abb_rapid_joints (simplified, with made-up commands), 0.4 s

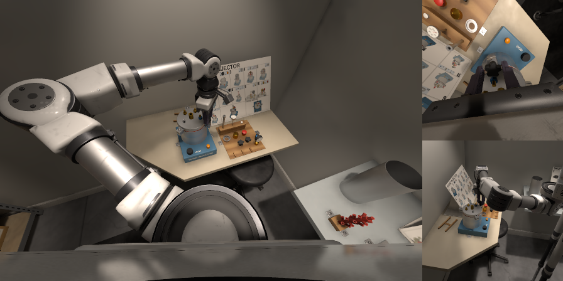R joints -61 110 88 117 71 84 -125, 664 4 189, -1 0 -100, -94 35 1, 37. Torso joints 646. Base. Head -1 55. Camera 242 -1 622, 57 -1 -82, -2 -100 0
MoveAbsJ [-61.2,109.5,87.6,117.3,71.3,83.7,-124.7], v10, fine, tool0;
g_MoveTo 36.5;
Set_torso [645.6];
Set_base [0.0,0.0,0.0];
Set_head [-1.0,54.9];

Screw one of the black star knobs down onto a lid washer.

MoveAbsJ [-61.1,109.4,87.7,117.2,71.4,83.6,-124.7], v10, fine, tool0;
g_MoveTo 0.0;
Set_base [0.0,-0.1,0.0];
Set_head [-1.1,54.9];
